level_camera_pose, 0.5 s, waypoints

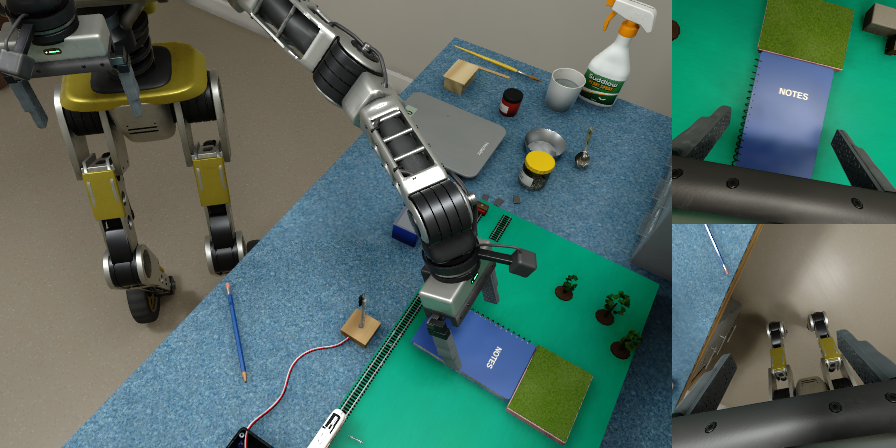R -318 470 545, 0 100 0, -98 0 -18, 110. L 194 673 342, 34 91 -23, -57 0 -82, 110. Camera 770, 1 79 61, 100 -1 0
R420618386500600500402500482110 L548668335534591477443500418110

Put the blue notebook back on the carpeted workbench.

L549675335533591477443500418110
